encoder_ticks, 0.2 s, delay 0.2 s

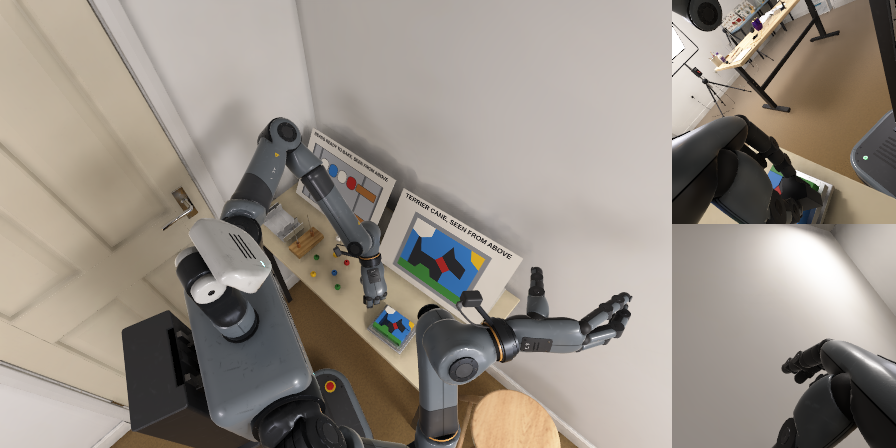R joints 33 24 -10 137 -14 -83 105, 559 -206 674, 89 44 -13, 46 -86 23, 96, tips 17 -13 122, 29 106 123, 6 107 125, -18 107 121. L joints 83 74 -115 129 113 -24 -60, 363 135 152, -2 0 -100, 19 98 0, 10, tips 16 -27 124, 25 -62 125, 6 -45 64, -14 -43 56. Torso joints 760. Base. Camera 157 -317 1249, 17 56 -81, 91 -40 -9
2422,2322,1935,3611,1886,1104,3245,96,17,-13,122,29,106,123,6,107,125,-18,107,121,2992,2887,739,3511,3337,1771,1361,10,16,-27,124,25,-62,125,6,-45,64,-14,-43,56,760,0,0,2048

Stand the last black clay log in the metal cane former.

2422,2322,1932,3612,1884,1103,3245,96,17,-13,122,29,106,124,6,107,125,-18,107,121,3012,2880,612,3549,2870,1941,1896,0,18,-40,121,24,-49,121,6,-45,64,-13,-43,56,761,0,0,2048
